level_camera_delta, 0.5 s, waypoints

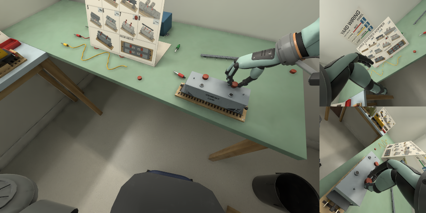R 214 293 241, -1 100 0, -88 -1 47, 12, tips 12 23 105, 18 49 106, 3 48 105. L -368 52 299, 0 100 0, -28 0 -96, 72, tips 13 3 104, 17 -82 105, 3 -82 105. Base. Camera 1200, -5 87 49, 100 6 0

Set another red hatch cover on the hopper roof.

R500505500500500500488t500505499i499496499m500498499 L500500500500500500501t500501500i500500500m500500500
